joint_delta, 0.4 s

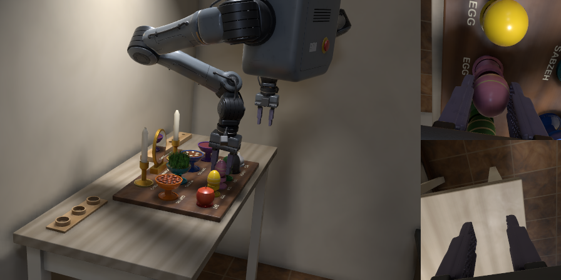R joints 92 91 -126 115 -58 -14 5, 279 -481 115, 0 0 -100, -97 -26 0, 38. L joints 76 0 -131 129 -68 -41 144, 161 66 84, 10 -2 -99, 96 26 9, 41. Torso joints 666. Base. Camera -578 1336 634, 50 -81 -30, -84 -54 7

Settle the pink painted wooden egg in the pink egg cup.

L516536529497525579436495 B500500500
